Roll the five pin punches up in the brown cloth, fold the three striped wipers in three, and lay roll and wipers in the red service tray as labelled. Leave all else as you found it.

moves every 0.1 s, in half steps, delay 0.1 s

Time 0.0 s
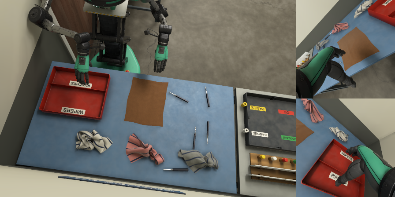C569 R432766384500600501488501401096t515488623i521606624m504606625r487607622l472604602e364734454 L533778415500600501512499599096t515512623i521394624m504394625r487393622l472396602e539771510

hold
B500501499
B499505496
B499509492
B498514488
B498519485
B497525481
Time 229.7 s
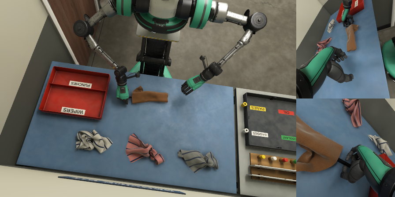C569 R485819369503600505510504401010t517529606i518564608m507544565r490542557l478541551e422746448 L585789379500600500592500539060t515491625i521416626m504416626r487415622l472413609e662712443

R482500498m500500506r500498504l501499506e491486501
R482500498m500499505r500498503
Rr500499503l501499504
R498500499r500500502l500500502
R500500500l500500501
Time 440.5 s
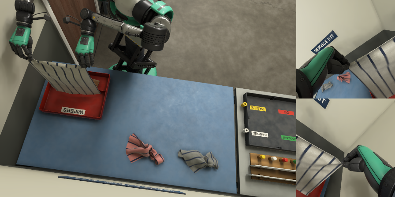C569 R374716378496591459489458410000t514546624i522551626m504547625r487547622l472549609e374709500 L437716370495590458511543590000t513456624i520449626m503453625r487453622l473451609e517665376

hold
hold
hold
hold
hold
R501500503 L500502500
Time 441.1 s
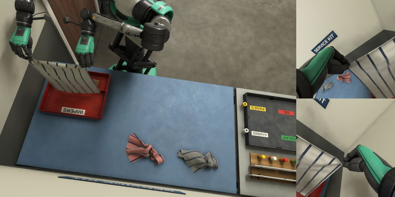C569 R374716378496591459489458410000t514546624i522551626m504547625r487547622l472549609e374709500 L437716370495590458511543590000t513456624i520449626m503453625r487453622l473451609e517665376

R501502504 L501506498e502492507
R501506509497500501500 L502514494e501490509
R502510511 L501520492e500492506
R501514509 L500522489502498501500e498500499
R501518504 L500524487e498506495
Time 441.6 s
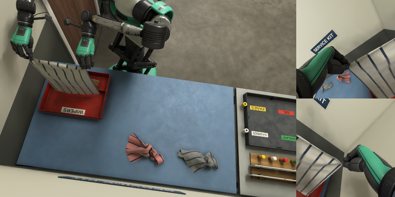C569 R374718379495590458490457410000t514546624i522551626m504547625r487547622l472549609e374709502 L437719369495590458511543590000t513456624i520449626m503453625r487453622l473451609e517663377

R499522497 L500526487
R500524494 L500526487
R500522489 L498524487
R498520487 L498520487
R498518482 L499518485
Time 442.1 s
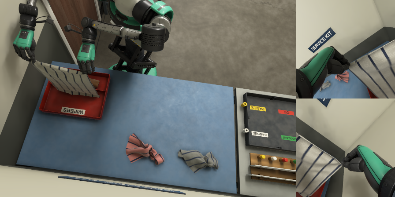C569 R374724378495590458490457410000t514547624i523551626m504547625r487547622l472549609e374712502 L437726365495591458510542590000t513456624i520449626m503453625r487453622l473451609e516666375

R497516480 L498516482
R498514476502500501500 L497514480
R497514473 L499514478502500501500
R497512473 L499512478
R497512473 L497512478
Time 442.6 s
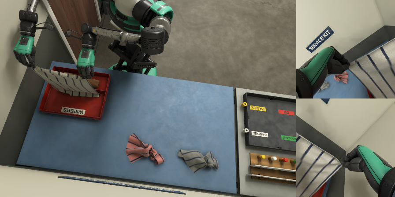C569 R374728372495591459490458410000t514547624i523551626m504547625r487547622l472549609e374713496 L437731360495591459510541591000t513456624i520449626m503453625r487453622l473451609e517669373

R497512473 L497512480
R496514475 L498514480
R497516478 L498514480
R497516478502500501500 L498516480502500501500
R498516480 L498516482
